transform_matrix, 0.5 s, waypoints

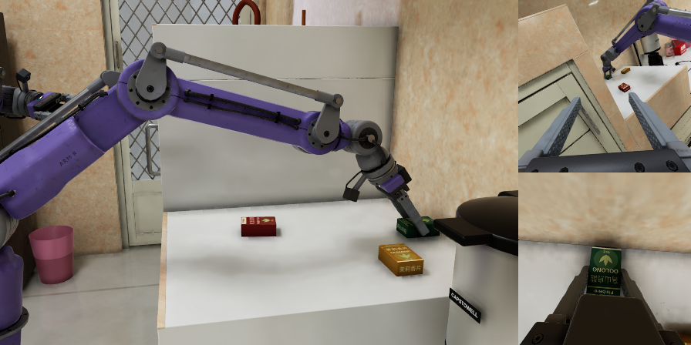R 572 -687 22, 40 -42 -81, -72 -70 0, 49. L 307 51 243, 30 -95 -11, -91 -25 -34, 80. Camera -371 -925 370, 80 55 -25, 56 -83 0
right matrix: 0.568 -0.717 0.404 0.572 -0.584 -0.697 -0.416 -0.687 0.580 0.001 -0.815 0.022; gripper: 0.049
left matrix: -0.297 -0.905 0.303 0.307 -0.200 -0.252 -0.947 0.051 0.934 -0.342 -0.106 0.243; gripper: 0.080

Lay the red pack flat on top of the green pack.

right matrix: 0.571 -0.717 0.399 0.571 -0.585 -0.697 -0.415 -0.687 0.576 0.004 -0.818 0.020; gripper: 0.070
